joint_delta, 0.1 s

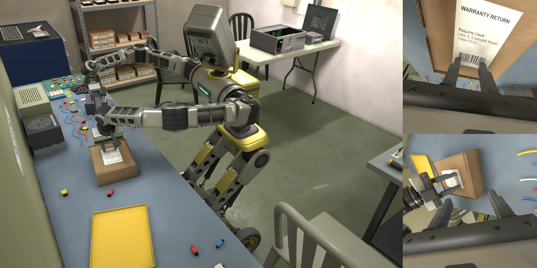R joints 103 52 -101 80 -46 72 -155, 515 -199 164, 3 64 -77, -4 -77 -64, 70. L joints 101 6 -111 63 -57 62 -44, 523 -57 77, -1 -35 -94, 100 -5 0, 35. Torso joints 271. Base. Camera 654 1000 815, -39 -73 -56, -89 46 1

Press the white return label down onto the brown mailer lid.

R504499502499500503503513 L521517510514506519501524 B500500500
